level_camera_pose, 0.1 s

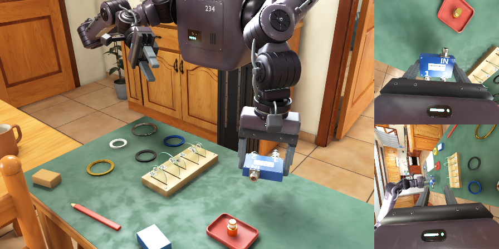R -101 277 852, 37 42 -83, -32 89 31, 36. L 147 402 584, -4 100 1, -96 -4 27, 80. Camera 486, -1 46 89, 100 3 0
R475569463537542417468589531036 L537601396496600501404496527080

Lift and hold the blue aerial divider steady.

L531588399487599506402486511070
